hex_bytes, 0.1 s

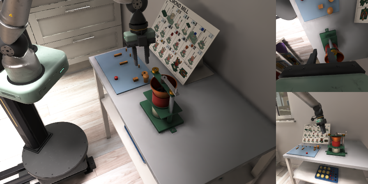R 7 579 749, 7 97 -24, 96 0 28, 34. Camera 806, -1 71 71, 100 1 0

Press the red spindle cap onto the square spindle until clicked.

90D77E88E810852854B0D
